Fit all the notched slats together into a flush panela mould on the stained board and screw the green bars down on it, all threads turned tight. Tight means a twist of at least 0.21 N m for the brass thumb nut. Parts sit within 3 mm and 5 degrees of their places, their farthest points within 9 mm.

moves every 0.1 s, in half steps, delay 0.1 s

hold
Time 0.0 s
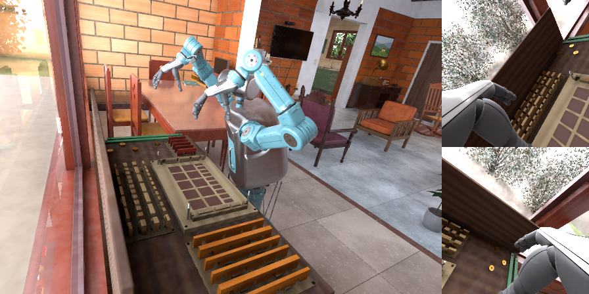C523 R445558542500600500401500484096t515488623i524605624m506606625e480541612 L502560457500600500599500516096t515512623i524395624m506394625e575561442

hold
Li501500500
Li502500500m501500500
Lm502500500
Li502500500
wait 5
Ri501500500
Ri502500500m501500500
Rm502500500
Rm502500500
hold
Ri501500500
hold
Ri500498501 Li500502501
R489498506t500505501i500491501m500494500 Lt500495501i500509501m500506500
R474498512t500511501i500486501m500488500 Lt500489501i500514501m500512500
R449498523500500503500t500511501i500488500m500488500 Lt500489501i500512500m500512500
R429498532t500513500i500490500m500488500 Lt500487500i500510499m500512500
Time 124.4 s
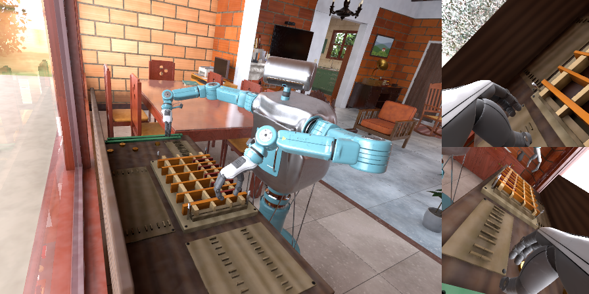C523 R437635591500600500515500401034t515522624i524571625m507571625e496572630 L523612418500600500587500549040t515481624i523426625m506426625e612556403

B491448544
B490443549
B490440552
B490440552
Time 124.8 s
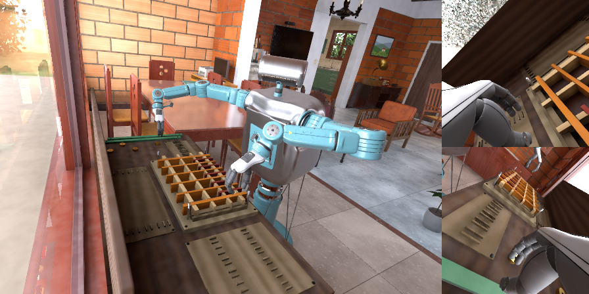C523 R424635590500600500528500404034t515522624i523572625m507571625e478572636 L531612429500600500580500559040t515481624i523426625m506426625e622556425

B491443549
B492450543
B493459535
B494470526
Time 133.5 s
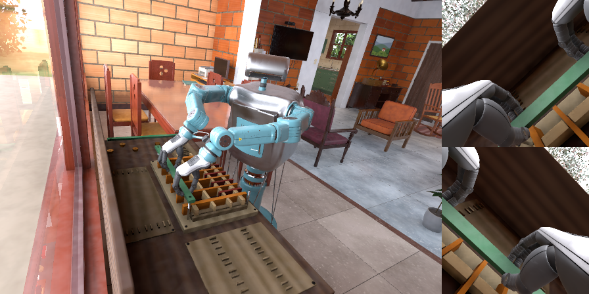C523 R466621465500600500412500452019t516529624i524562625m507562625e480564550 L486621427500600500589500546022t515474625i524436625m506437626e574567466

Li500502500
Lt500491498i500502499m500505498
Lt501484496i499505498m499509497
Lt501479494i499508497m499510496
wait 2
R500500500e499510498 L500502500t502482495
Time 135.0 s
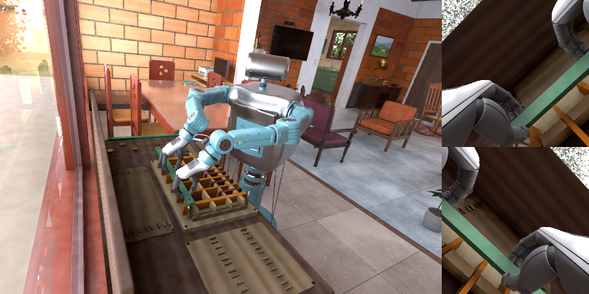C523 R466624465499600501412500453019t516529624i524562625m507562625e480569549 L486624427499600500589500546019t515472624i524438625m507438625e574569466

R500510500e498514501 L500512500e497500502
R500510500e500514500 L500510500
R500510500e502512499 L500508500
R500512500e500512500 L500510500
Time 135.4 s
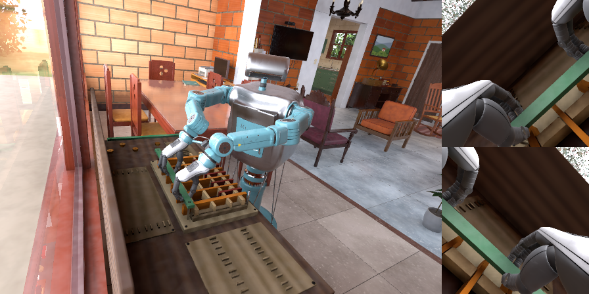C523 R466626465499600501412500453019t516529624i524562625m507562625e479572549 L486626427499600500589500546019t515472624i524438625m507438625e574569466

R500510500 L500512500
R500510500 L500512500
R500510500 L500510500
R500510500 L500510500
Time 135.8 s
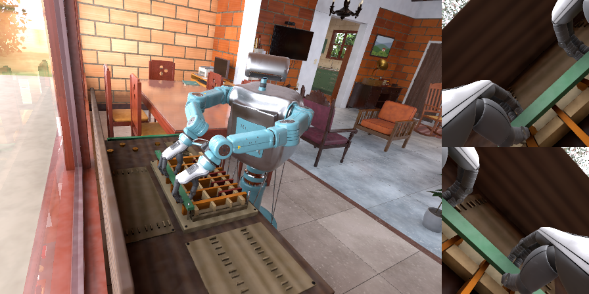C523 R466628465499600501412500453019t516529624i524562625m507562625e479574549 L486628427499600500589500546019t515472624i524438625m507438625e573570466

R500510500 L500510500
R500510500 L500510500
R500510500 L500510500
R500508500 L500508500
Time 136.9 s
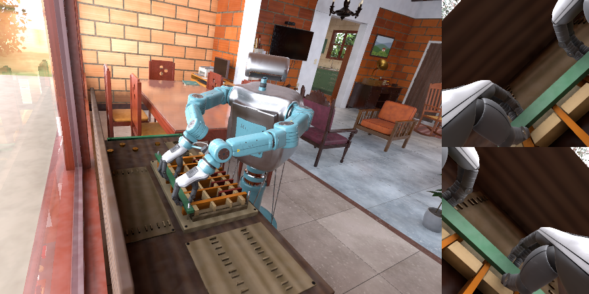C523 R466631465499600501412500453020t515528624i524563625m507563625e480576549 L486631427499600500589500546020t515473624i524438625m507438626e573572467

R499480506500498500500t500499500i500503500m500503500 L500480500t500499500i500499500m500499500
R494466515500494500500t500498500i500503500m500503500 L504460502t500501500i500499500m500499500
R476464545500484500500t500494500i500507500m500507500 L518438507500496500500t500506500i500492500m500490500
R463474577499474498500t500496500 L535424514500494500500t500509500i500489500m500487500e553442481
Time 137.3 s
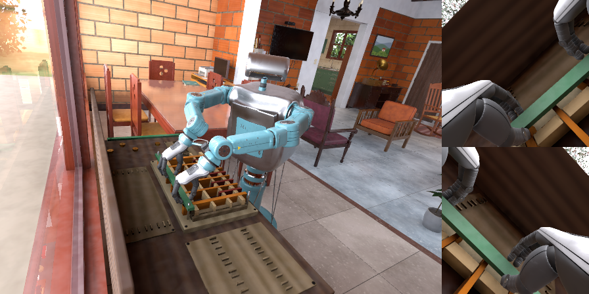C523 R466627466499600501413500451025t515526624i524566625m507566625e477573551 L487627427499600500589500546023t515474625i524436625m507436625e574570466

R454482599500468497500t500497500 L557428523500490500500t500506500i500491500m500490500e575436477
R453488605502466499500 L575440531502486499500t500502500m500496500e592442479
R453492605502466499500 L591456535502484499500e598448485
R450494604502464499500 L595466537502482499500e603460491
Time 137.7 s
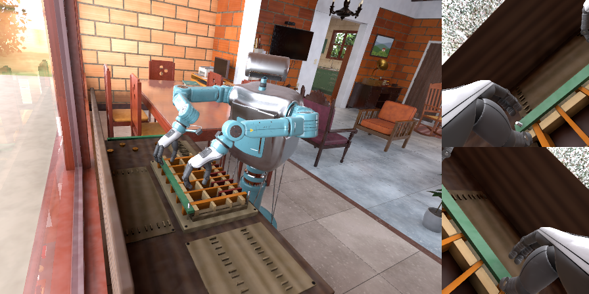C523 R457623485499600500425500434035t515522624i524572625m507572625e456570572 L498613431499600500585501552041t515481625i524426625m507425625e589558461

R450496604502464499500e450494627 L597476540502482499500e596474496
R451498606502466499500e462496627 L599486539502482499500
R453498605502466499500e475498628 L600494538500482497500
R453502605502464499500e487502624 L599502539500482497500
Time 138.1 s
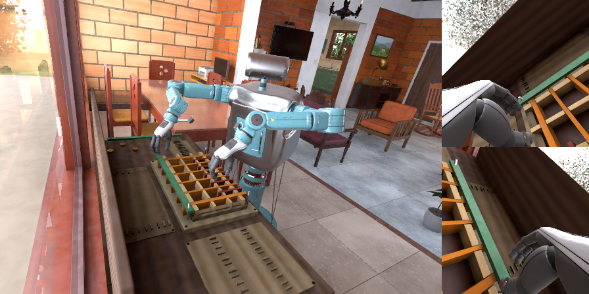C523 R447622507499600500445500417035t515522624i524572625m507572625e445569599 L518607439499600500578501563041t515481625i524426625m507425625e611551460

R451500601500464497500e499500620 L592508537502482499500
R450502604502466499500 L585518531502484499500
R450502604500466500500 L561524522500488497500
R451504601500464500500 L535526514
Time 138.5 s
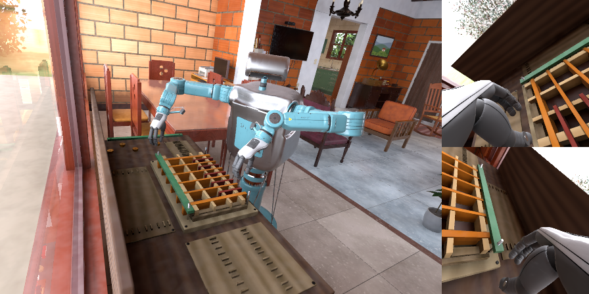C523 R437622529500600500468500405035t515522624i524572625m507572625e444570625 L538608447499600500569501572041t515481625i524426625m507425625e629553463

R449504603500464500500 L515518506502498499500
R452506603502464499500
R452506603502464499500
R452510603501464502500
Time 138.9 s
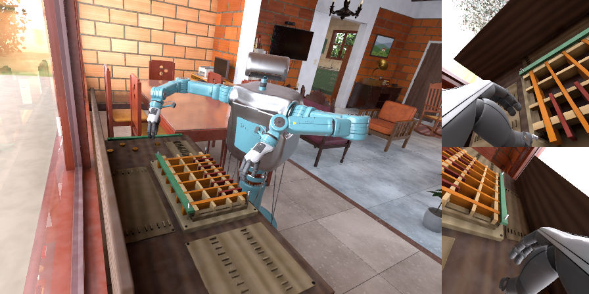C523 R427623551500600500493500400035t515522624i524572625m507572625e449571643 L543612449499600500567500574041t515481625i524426625m507425625e633556463

R452512603501464502500
R453514602500464500500
R452516600500466500500
R452518600502466499500
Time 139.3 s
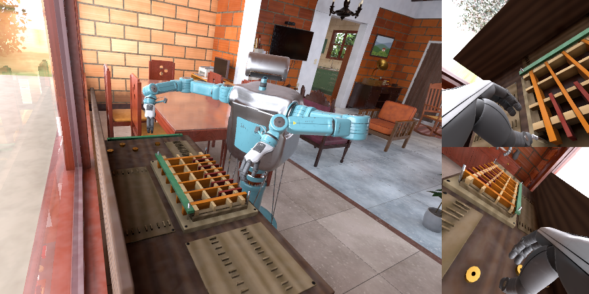C523 R416625573500600500519500402035t515522624i524572625m507572625e453572651 L543612449499600500567500574041t515481625i524426625m507425625e633556463

R454524596503466500500
R462530586501470502500
R472534560501478502500
R483532535501486502500
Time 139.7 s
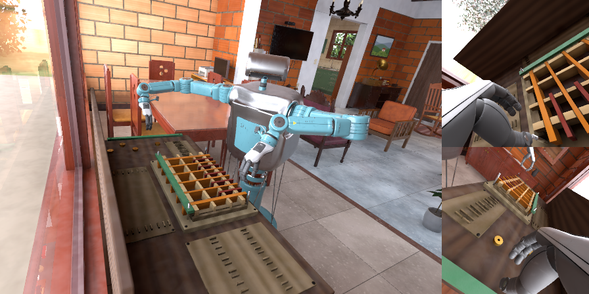C523 R407630594500600500541500409035t515522624i524572625m507572625e453573651 L543612449499600500567500574041t515481625i524426625m507425625e633556463

R492520516
hold
hold
hold
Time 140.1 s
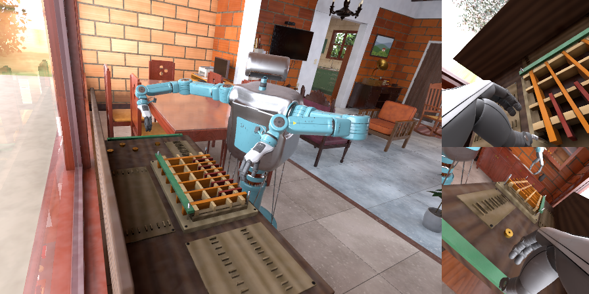C523 R405634599500600500546500411035t515522624i524572625m507572625e452574649 L543612449499600500567500574041t515481625i524426625m507425625e633556463

R500516497
R502532499
R500546500
R500548500t500503500i500497500m499497500
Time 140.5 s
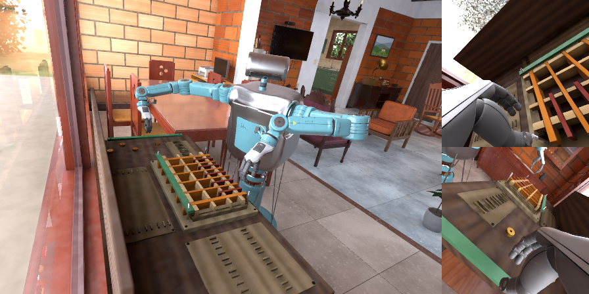C523 R405637598500600500546500411035t515522624i524572625m507572625e452575649 L543612449499600500567500574041t515481625i524426625m507425625e633556463

R502542499t500505500i500495500m499495500
R501532502m500495500
R500518500t500504500i500495500m500495500
Rt500504500i500495500m500495500
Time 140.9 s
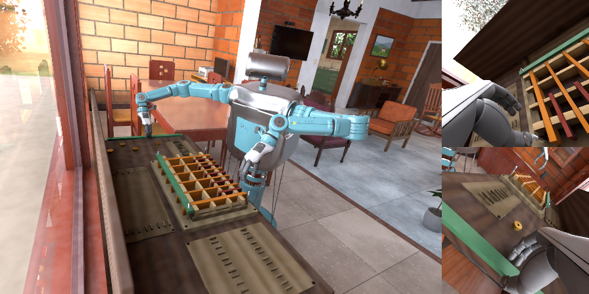C523 R405646599500600500546500411027t515525624i524568625m506568625e451578647 L543612449499600500567500574041t515481625i524426625m507425625e633556463

R500500500i500495500m500495500
Rt500499500i500495500m500495500
Rt500503499i500499499m500498499
Rt501511498i499496499m500496498
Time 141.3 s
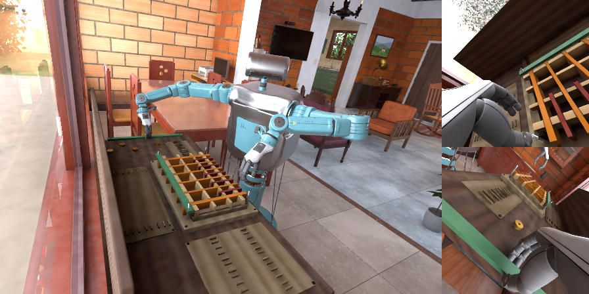C523 R405647598500600500546500411022t515527625i524564626m506564626e451578647 L543612449499600500567500574041t515481625i524426625m507425625e633556463

Rt501519495i499494498m500494497
R500496500t501519495i499492498m500492497
R500480500t501519494i499491497m499491496
R503460498
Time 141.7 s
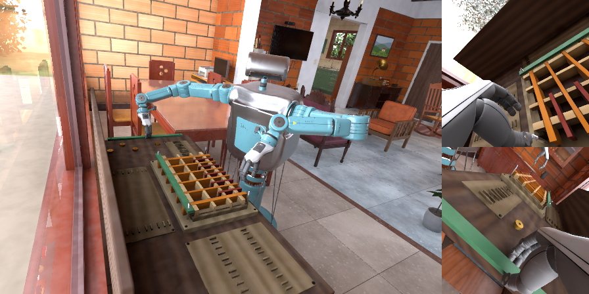C523 R405647598500600500546500411019t515529624i524563625m507563625e451578647 L543612449500600500567500574041t515481625i524426625m507425625e633556463

R513438488500504500500m499490496
R528424474500512500500
R548426457499518498500
R563438444499524498500
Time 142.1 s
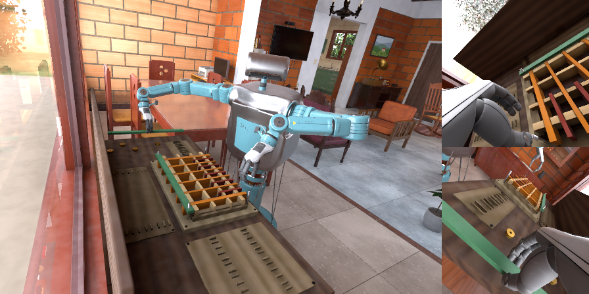C523 R408635596499600500543501410019t515529624i524563625m506563625e454574652 L543612449500600500567500574041t515481625i524426625m507425625e633556463

R571450435500528500500
R578460430499530498500
R581466428499530498500
R582472429499530498500
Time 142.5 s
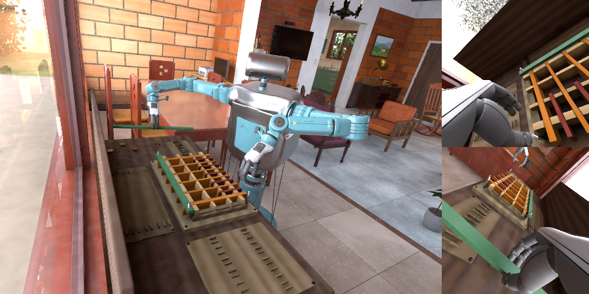C523 R422624583499600500525501403019t515529624i524563625m506563625e458571659 L543612449500600500567500574041t515481625i524426625m507425625e633556463

R582476429499532498500
R582480429499532498500
R582482426499532498500
R582484426499532498500
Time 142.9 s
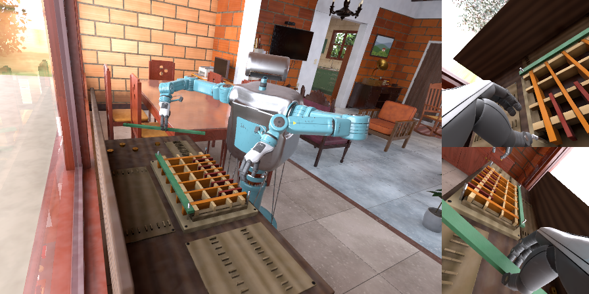C523 R440619567499600501502501400019t515529624i524563625m506563625e458570659 L543612449500600500567500574041t515481625i524426625m507425625e632556463

R582486426499532498500e463504440
R582488426499532498500
R580488426499532498500
R581490428499534498500
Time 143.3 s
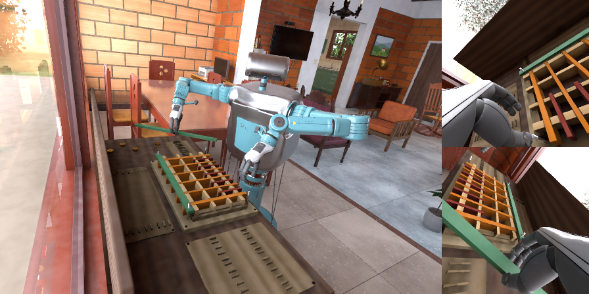C523 R457615552499600500479500402019t515529624i524563625m506563625e451571647 L543612449500600500567500574041t515481625i524426625m507425625e632556463

R582492426499534498500
R584494425499532498500
R582494426500532500500e496496334
R582496426500532500500e515492332
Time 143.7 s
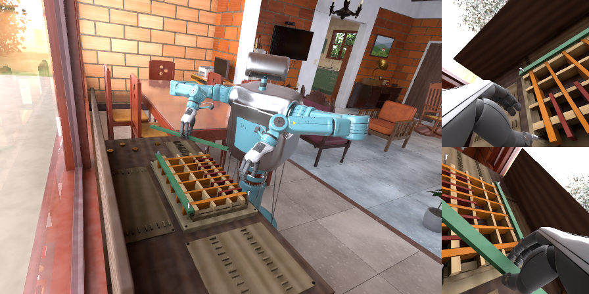C523 R475614536500600500457500410019t515529624i524563625m506563625e443573618 L543612449500600500567500574041t515481625i524426625m507425625e632556463

R582498426500532500500t503518494e533494336
R584500425499532498500e552492345
R584500425499532498500e567468358 L498494507500510500500
R585502427500532500500e579444372 L496486515500522500500
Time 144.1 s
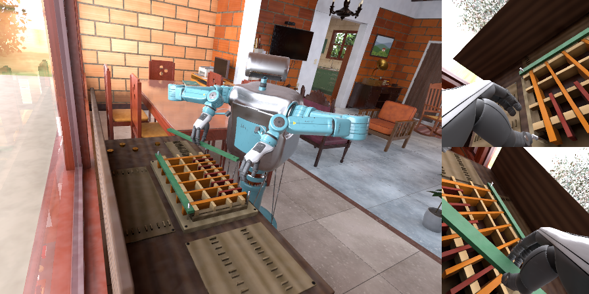C523 R492613520500600500437500423019t516529624i524563625m506563625e449572584 L543612449500600500567500574041t515481625i524426625m507425625e632556463

R585504427500530500500e591434385 L498480524500536500500
R584506428500530500500e602438399 L497480530499544498500
R578510430497530500500e603470414 L496492525500536500500
R571512438497528500500 L498504517500524500500
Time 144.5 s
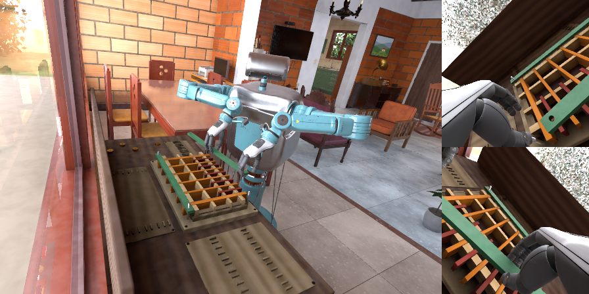C523 R510615504500600501420501439019t516529624i524563625m506563625e468559559 L542609453501600500583500556041t515481625i524426625m507425625e635555464

R553518453499520498500 L498508507500512500500
R535518469500512500500e547524470
R516510488e522518486 L498500501
R505502496
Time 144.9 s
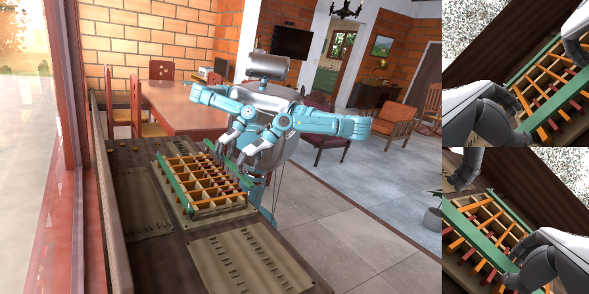C523 R521618494500600501412500453019t516529624i524563625m506562625e484562547 L541609456500600499588500547041t515481625i524426625m507425625e636556464

R500500500497500500500t501518495m500492497
R500500500
hold
R500500500 L500502500
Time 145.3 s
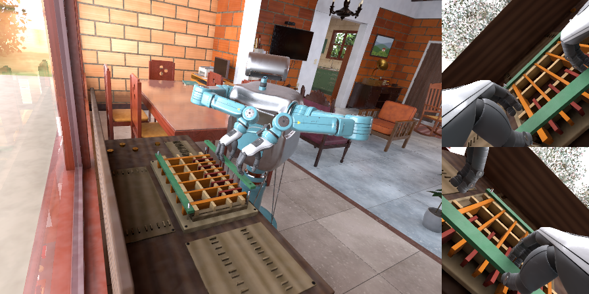C523 R522618493500600500411500454019t516529624i524563625m507563625e485563547 L541609456500600500588500547041t515481625i524426625m507425625e636556464

R498508504500496500500 L501514502
R496516505500494500500 L501528504
R498514504 L500538503501502502500
R498506501500498500500 L500542503t500496500i500502500m500503500
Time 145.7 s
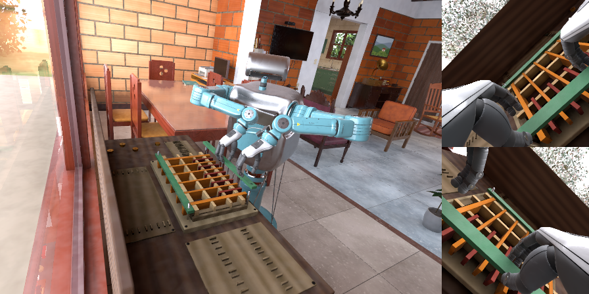C523 R521620494500600499412500452019t516529624i524563625m507563625e484564547 L541612456500600500588500547041t515481625i524426625m507425625e636557464

L501540502t500493500i500505500m500505500
L501530502m500505500
L500514500t500495500i500505500m500505500
L500504500t500495500i500505500m500505500
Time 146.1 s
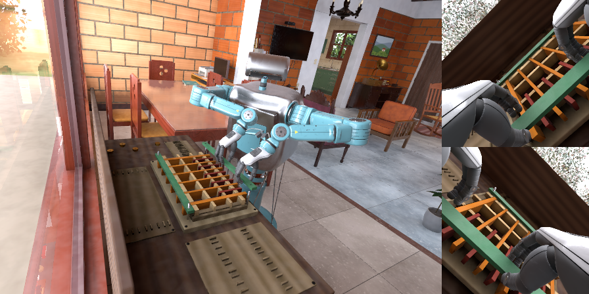C523 R521621494500600499413500451019t516529624i524563625m507563625e483564547 L541620456500600500589500546031t515476625i524430625m507429625e635560464

Li500505500m500505500
Lt500495500i500505500m500505500
Lt500498500i500505500m500505500
Lt500499500i500501500m500501500
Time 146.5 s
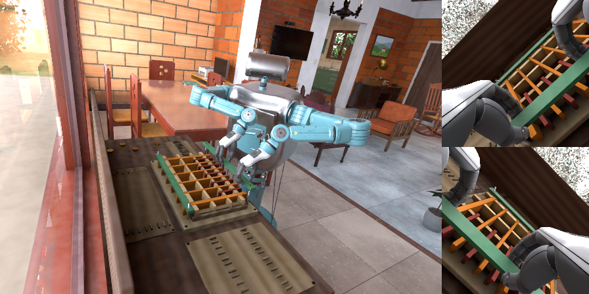C523 R521621494500600499413500451019t516529624i524563625m507563625e483564547 L541621456500600500589500546022t515472625i524435625m507435626e635560464

Lt500492498i499503499m499503499
Lt501484495i499505498m499505497
Lt502480493i499508497m499508496
hold
Lt502482494i498510497m500510496
hold
Lm500509497
Rt500518494
